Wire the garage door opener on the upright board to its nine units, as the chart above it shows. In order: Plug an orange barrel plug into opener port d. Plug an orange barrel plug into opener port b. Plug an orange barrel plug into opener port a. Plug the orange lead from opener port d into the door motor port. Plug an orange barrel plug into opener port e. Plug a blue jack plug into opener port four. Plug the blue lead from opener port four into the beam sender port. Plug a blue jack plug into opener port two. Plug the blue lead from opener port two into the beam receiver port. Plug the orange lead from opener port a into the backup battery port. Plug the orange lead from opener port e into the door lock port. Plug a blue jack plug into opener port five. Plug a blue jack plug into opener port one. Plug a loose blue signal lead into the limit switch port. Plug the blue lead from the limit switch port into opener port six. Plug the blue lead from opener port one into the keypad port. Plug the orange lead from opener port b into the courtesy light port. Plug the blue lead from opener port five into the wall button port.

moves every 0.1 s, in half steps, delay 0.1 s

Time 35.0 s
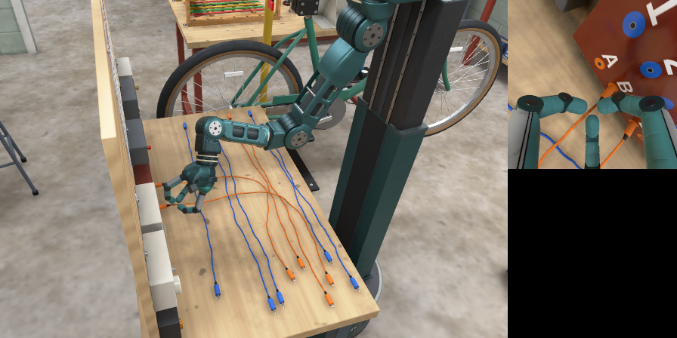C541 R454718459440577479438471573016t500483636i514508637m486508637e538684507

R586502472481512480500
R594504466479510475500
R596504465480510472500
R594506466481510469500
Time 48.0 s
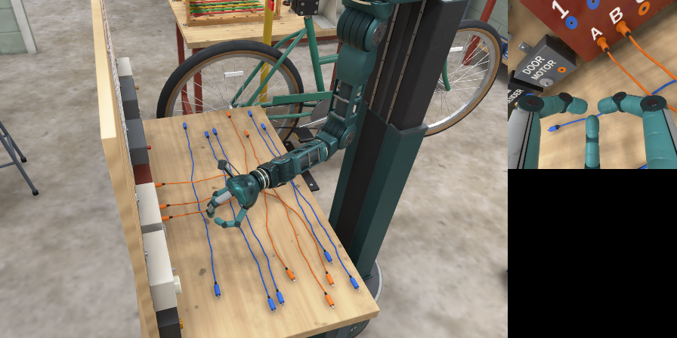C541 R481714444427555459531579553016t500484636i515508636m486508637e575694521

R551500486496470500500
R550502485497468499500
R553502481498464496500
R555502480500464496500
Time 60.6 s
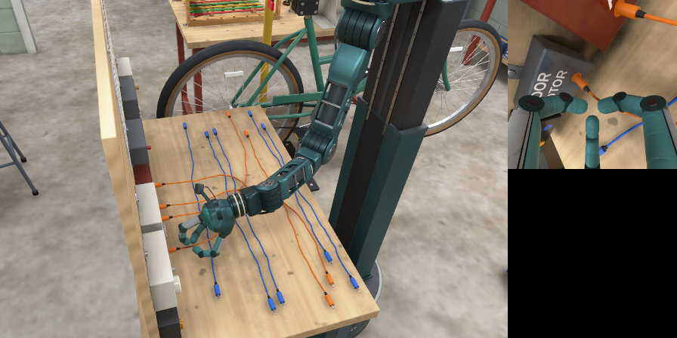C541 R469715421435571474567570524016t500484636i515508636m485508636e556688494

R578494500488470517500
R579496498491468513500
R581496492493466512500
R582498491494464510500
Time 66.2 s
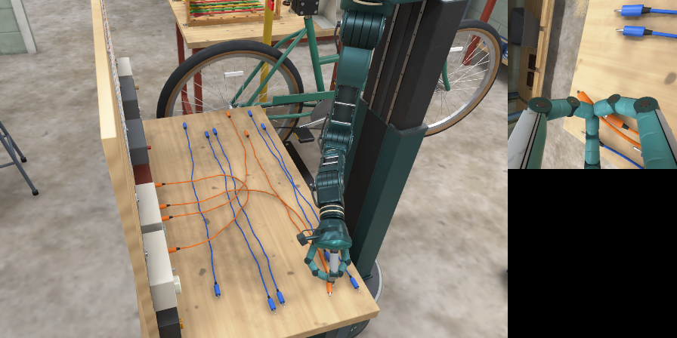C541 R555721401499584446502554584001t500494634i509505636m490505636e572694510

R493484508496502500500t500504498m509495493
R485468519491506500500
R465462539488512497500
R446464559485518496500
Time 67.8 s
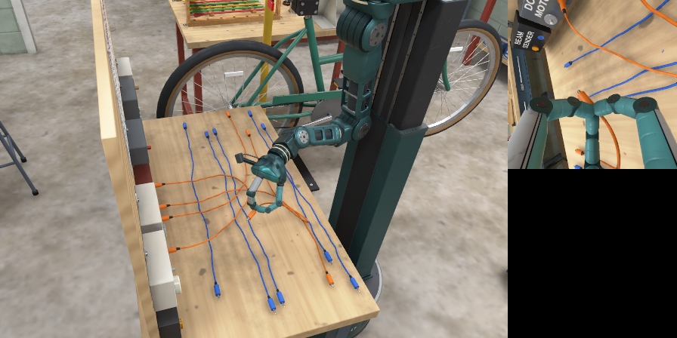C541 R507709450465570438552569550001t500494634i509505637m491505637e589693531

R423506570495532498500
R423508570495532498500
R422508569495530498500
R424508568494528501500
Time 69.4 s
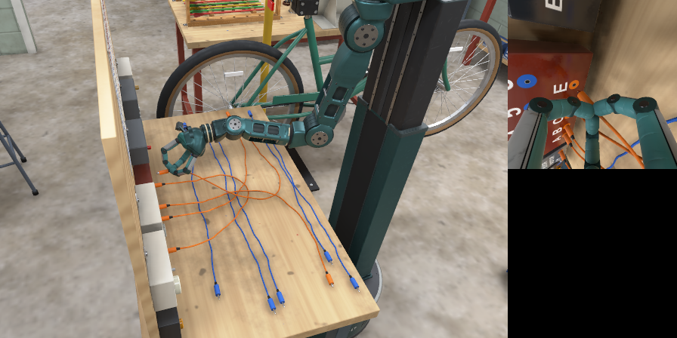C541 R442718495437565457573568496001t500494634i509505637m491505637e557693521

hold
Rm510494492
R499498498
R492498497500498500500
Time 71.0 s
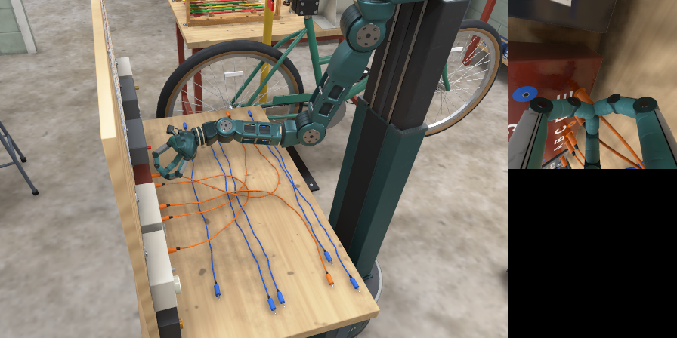C541 R436719492439565455574568497001t500495634i509505637m491505637e551691520

hold
R492500497
R500500500
R507500501
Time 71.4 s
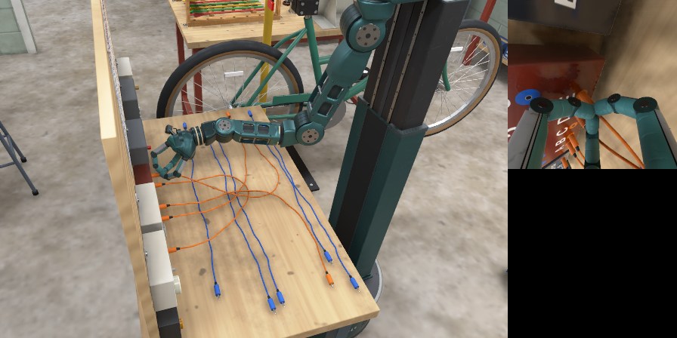C541 R436719492438565456574568497001t500495634i509505637m491505637e550690520

R512500501
R512500501
hold
Rt500508494i485491487m514492487
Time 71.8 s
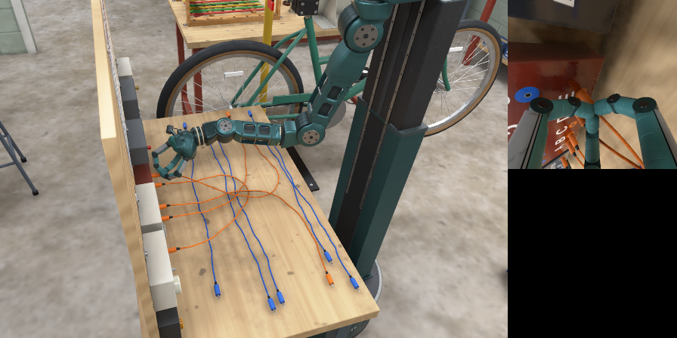C541 R437719492438565456573568497001t500495635i509505638m491505638e551691520

hold
R505502502t500507495m514492488
Rt500503497i490494491m510494491
Rt500495500i499499496m501499496
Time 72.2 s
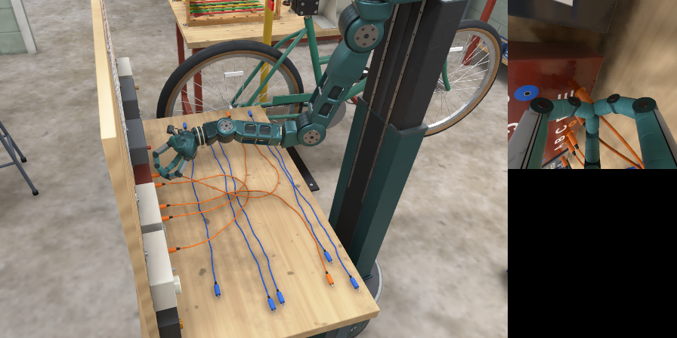C541 R437719492438565456573568497000t500495635i509505638m491505638e552691520

Rt500490501i505503498m495503498
Rt500490502i506504499m494503499
Rm494503501
Rm497501501
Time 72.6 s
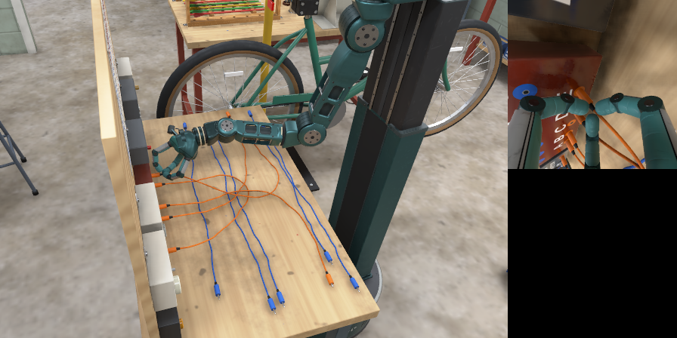C541 R438719492438565456574568497013t500485636i513507636m487507636e552691520

hold
hold
hold
R500498500
R505492502503498501500
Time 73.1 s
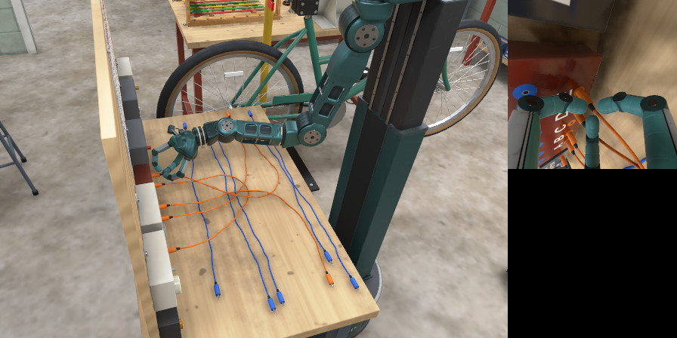C541 R438719492438565456574568497016t500484636i515508636m486508636e552691520

R510488506504498500500
R518482514509498500500
R523480520516496501500
R523482529526496499500
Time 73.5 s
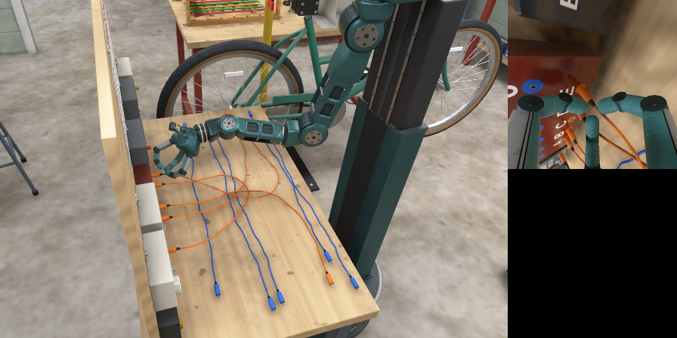C541 R440717494439567457573568501017t500484636i515508636m486508636e554692521

R519488540530496494500
R515498546533496491500
R510504548533496491500
R506504550533498491500
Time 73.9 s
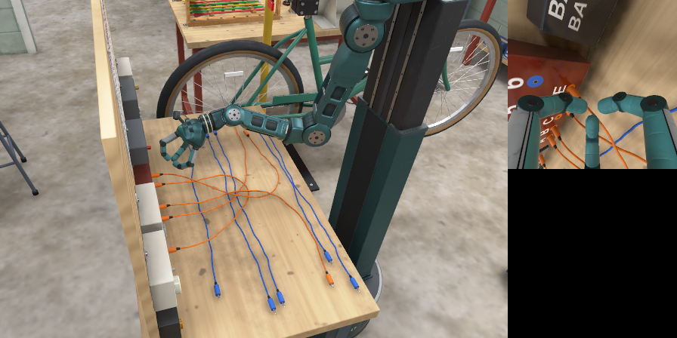C541 R444715503442576471575564518017t500484636i515508636m486508636e556692521

R505506551535498490500
R504508554534498488500
R505508556533498486500
R505508556532498484500
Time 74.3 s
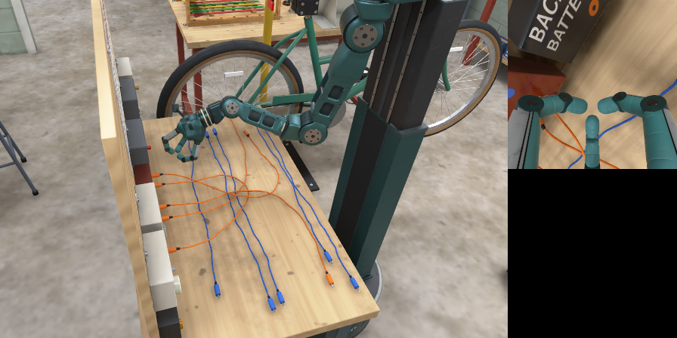C541 R446716515449585491579551534017t500484636i515508636m486508636e553692522

R504506558532496484500
R505506560530496483500
R506506559530496483500
R506502559532496483500
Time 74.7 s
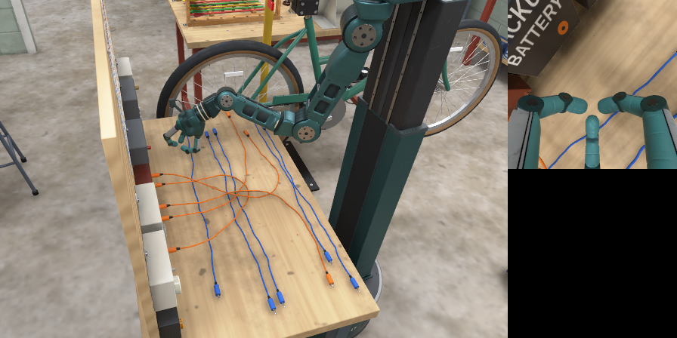C541 R447718528459590511583532547017t500484636i515508636m486508636e548690524

R506502559531494481500
R506502559528494480500
R506502559528494480500
R506500559527492478500
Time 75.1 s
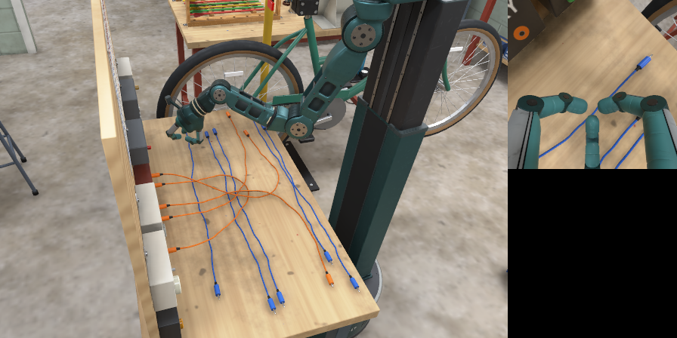C541 R448719542470590531583509555017t500484636i515508636m486508636e543688526

R506500559525490479500
R506506559524488477500
R504512558523490478500
R501518544515492484500
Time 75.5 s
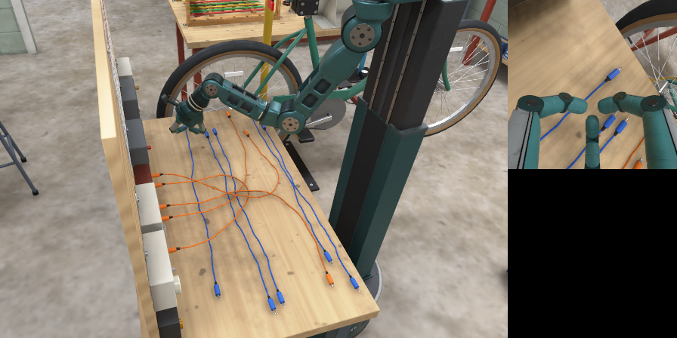C541 R450720556482586547578484560017t500484636i515508636m486508636e537685528

R500520529506494490500
R500512513503498496500
hold
hold
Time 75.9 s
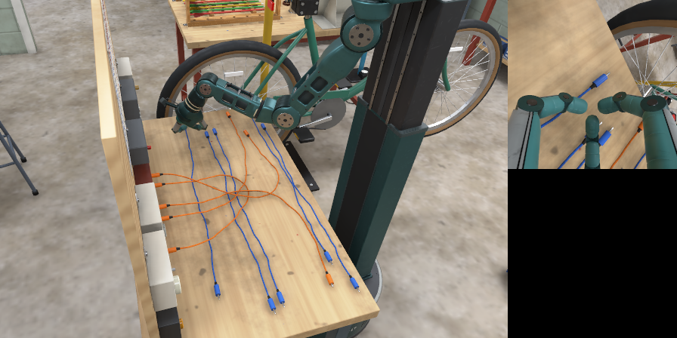C541 R450723563487584553574473562017t500484636i515508636m486508636e534683530

hold
R493508517
R484518532500502500500
R481522534500504500500
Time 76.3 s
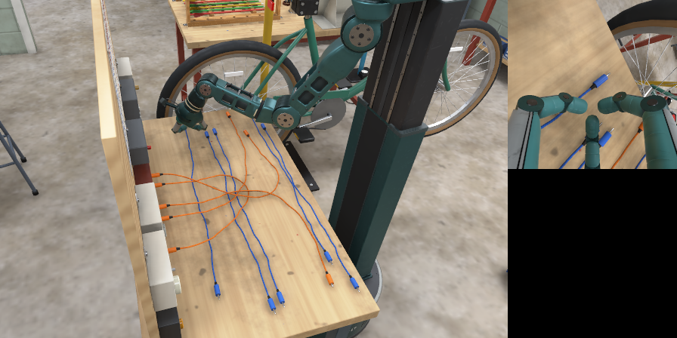C541 R450724564487584553574473562017t500484636i515508636m486508636e533683531

R485522529500504500500
R490522520500504500500
R493520512
R497518508
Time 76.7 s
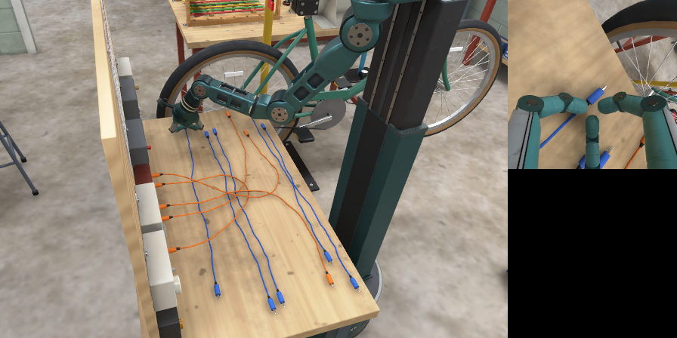C541 R446729571489584553575472560017t500484636i515508636m486508636e530680533

R500514504t500503500i498499500m502499500
R498510501t500505500i496498500m504498500
R500506500t500505500m504498500
R500504500t500505500i496498500m504498500
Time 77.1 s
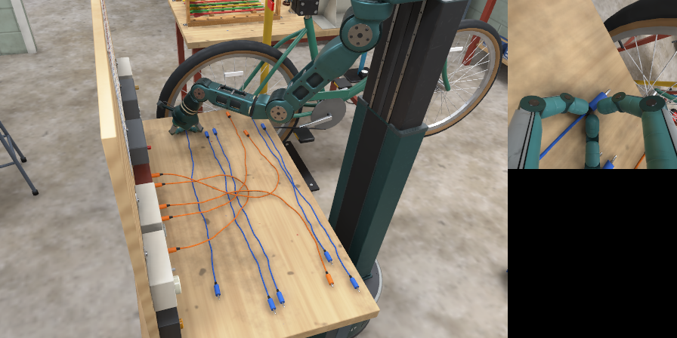C541 R446732572489584553576472559012t500486636i513508636m487507636e529680534

Rt500504500i501500500m504498500
Rt500500499i499500500m501500500
R500506500t500503497i495497497m505497496
hold
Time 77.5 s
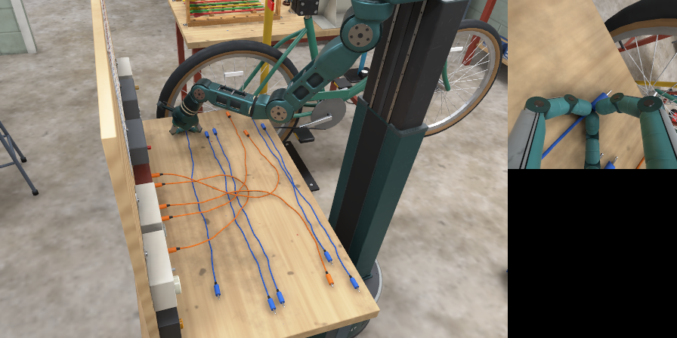C541 R446732572488584553576473559007t500489637i512507636m490506637e529680534

R502504499
R502498499
R501492497t500504497m505497495
R502482495m506496494
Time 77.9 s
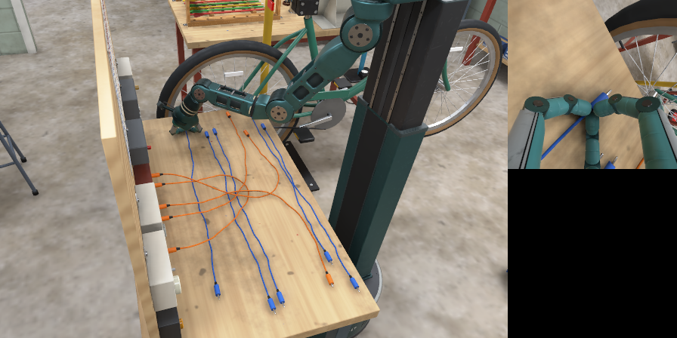C541 R446732572489584553576473559005t500489637i509505634m490506637e529680534

R503474492t500505496m507496494
R503466488t500506496i496497497m507496495
R502462486i496497497m508495494
R503468488t500507496i496497497m509495494
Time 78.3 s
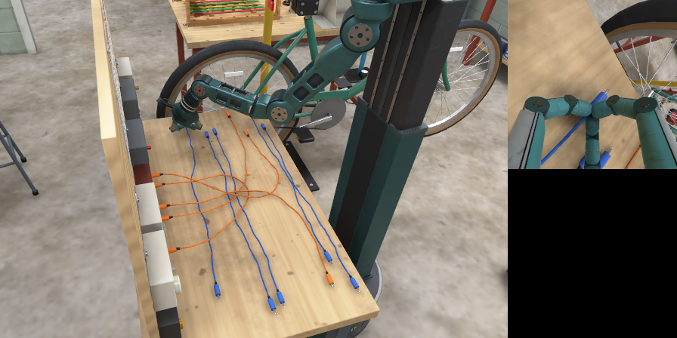C541 R446727570489584553576473559002t500490636i507504633m490506636e530680533

R502476490
R500486496
hold
R500500500
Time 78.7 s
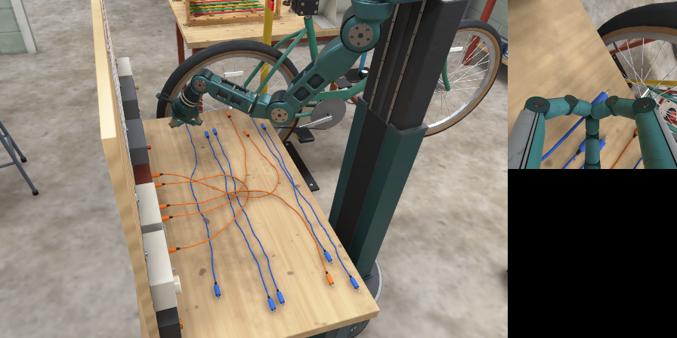C541 R447721568489584553576473559001t500490636i506503633m491505636e530680532

hold
R501498497
R502488486500492504500
R505478473501482506500
R508474456501474506500
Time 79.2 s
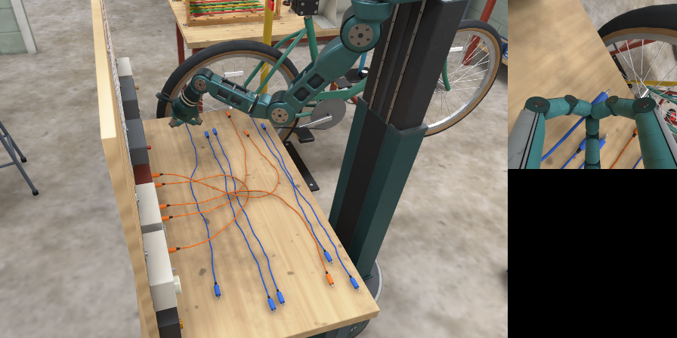C541 R447720567486584553575474561001t500490636i506503633m491505636e531681532

R508474443500468509500
R508478434500464509500t500508495i495497497m510494493
R509480431501464506500t500509494i494496496m511493491
R508480429501466506500t500510493i493496495m513493490
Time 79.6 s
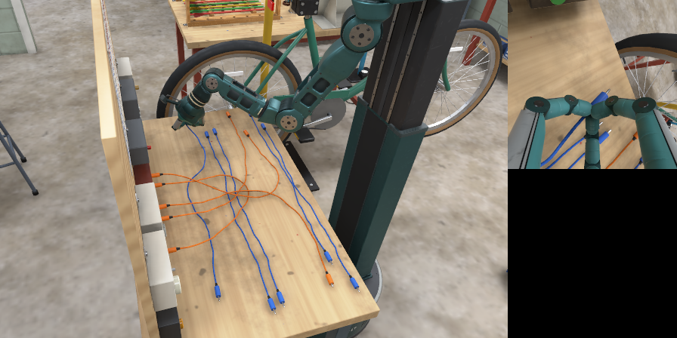C541 R448715555469582548560478577001t500490636i506503633m491505636e537685529

R507482428501464506500i492495494m514492489
R507484428501464506500
R507484428500464504500t500511493
R507484428502464504500
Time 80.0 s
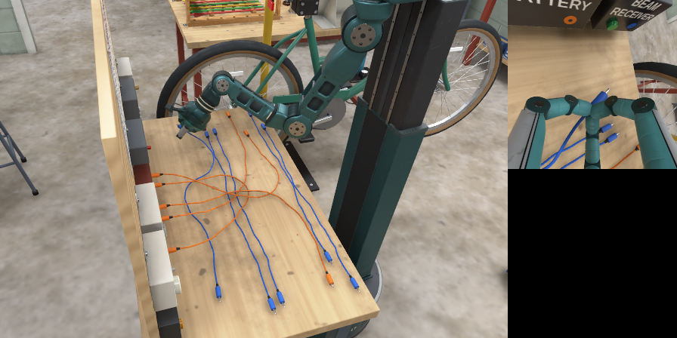C541 R450711539453580538538479590001t500490637i505503633m491505637e543688525

R506484430502464504500t500510493i493496494m513493490
R505486429500464504500t500511492i491495493m514492488
R505486429500464504500
R504486429500464504500t500510493i493496494m512493490
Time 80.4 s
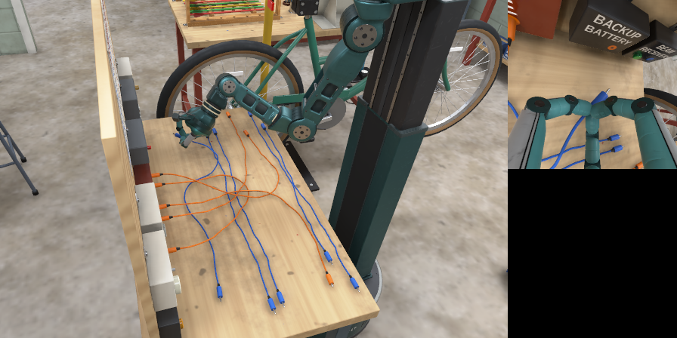C541 R451707522442578524512479597001t500490637i505503634m491505637e545689523

R504488429499464503500t500511492i492495493m514492489
R502488430499464503500m514492488
R502488430499464503500t500510493i493496494m513493490
R500488431499464503500i494496495m512493491
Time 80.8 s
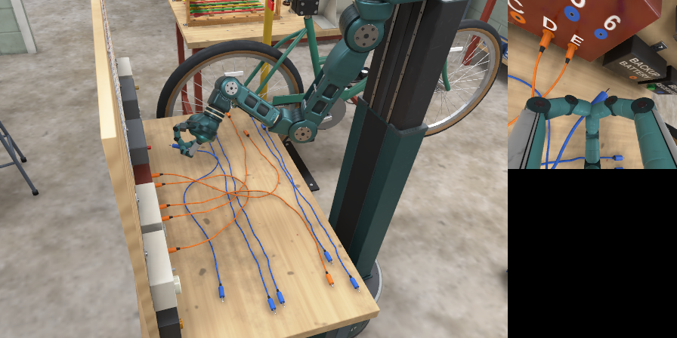C541 R452704506435576507486479597001t500490637i505503634m491505637e544689520

R496490433499464503500t500509494
R496492436498464501500i495497496m511494492
R495492438497464499500
R492494442495464498500
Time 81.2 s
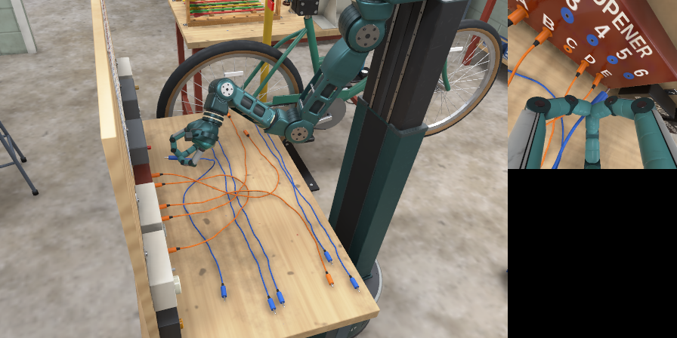C541 R452702490434575489461479589001t500490637i505503634m491505637e540687518

R487496446495466498500
R484498461496474497500
R483500475497482495500
R490502489
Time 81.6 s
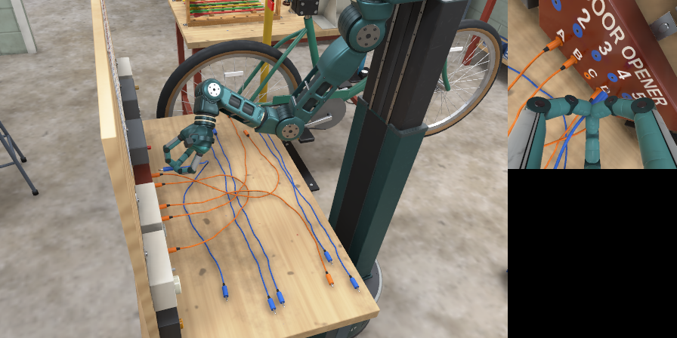C541 R449701479440575471440482578001t500490637i505503634m491505637e532683516

hold
R500498500500500500500
R500498500
hold
